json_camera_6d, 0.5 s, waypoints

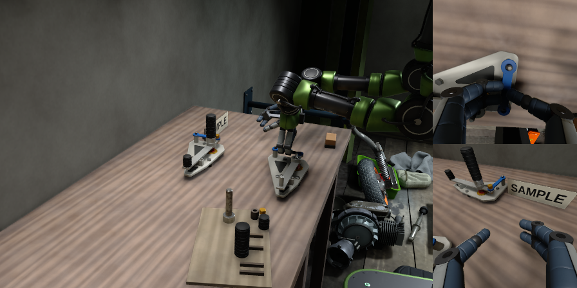R 168 -67 1422, -81 57 12, -15 -41 90, 49, tips 0 -34 145, 12 33 146, -12 33 146. L 221 24 1281, 0 91 42, 41 -38 83, 5, tips 0 11 128, 12 -11 131, -12 -11 131. Base. Camera 596, 0 -91 -41
{"right": {"position": [0.168, -0.067, 1.422], "rotation": [-0.564, -0.712, -0.418, -0.152, -0.407, 0.900], "gripper": 0.049, "thumb": [0.000, -0.034, 0.145], "index": [0.012, 0.033, 0.146], "middle": [-0.012, 0.033, 0.146]}, "left": {"position": [0.221, 0.024, 1.281], "rotation": [-0.910, -0.175, 0.376, 0.415, -0.383, 0.825], "gripper": 0.005, "thumb": [0.000, 0.011, 0.128], "index": [0.012, -0.011, 0.131], "middle": [-0.012, -0.011, 0.131]}, "base": [0.000, 0.000, 0.000]}

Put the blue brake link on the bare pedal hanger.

{"right": {"position": [0.168, -0.067, 1.422], "rotation": [-0.565, -0.712, -0.417, -0.152, -0.407, 0.901], "gripper": 0.050, "thumb": [0.000, -0.034, 0.145], "index": [0.012, 0.033, 0.147], "middle": [-0.012, 0.033, 0.146]}, "left": {"position": [0.222, 0.024, 1.281], "rotation": [-0.910, -0.174, 0.376, 0.414, -0.383, 0.825], "gripper": 0.009, "thumb": [0.000, 0.014, 0.128], "index": [0.012, -0.013, 0.131], "middle": [-0.012, -0.013, 0.131]}, "base": [0.000, 0.000, 0.000]}
